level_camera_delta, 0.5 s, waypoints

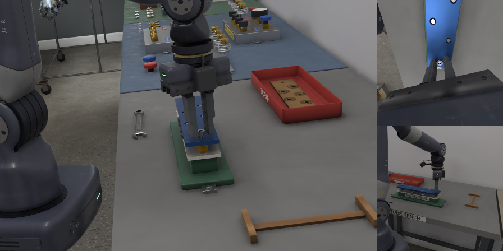R -12 365 1006, 1 100 0, 90 -1 43, 19. Base. Camera 454, -3 34 94, 100 9 0

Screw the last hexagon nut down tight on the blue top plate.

R500500500499377500500
